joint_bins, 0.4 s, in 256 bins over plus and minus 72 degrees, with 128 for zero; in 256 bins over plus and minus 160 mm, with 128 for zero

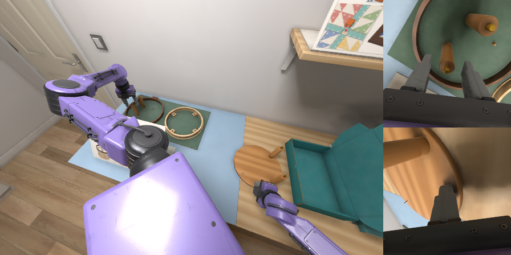R joints 76 32 69 116 -132 -60 -8, 435 16 877, 44 38 -81, -61 -54 -58, 0. L joints 72 124 79 72 -47 -82 -145, 83 783 963, 0 0 -100, 93 -36 0, 52. Torso joints 826. Base. Head 58 54. Camera 88 63 1533, 31 50 -80, 85 -52 0

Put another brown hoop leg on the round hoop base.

128 128 128 128 128 128 128 1 131 126 121 126 126 135 125 141 128 128 128 128 128 128
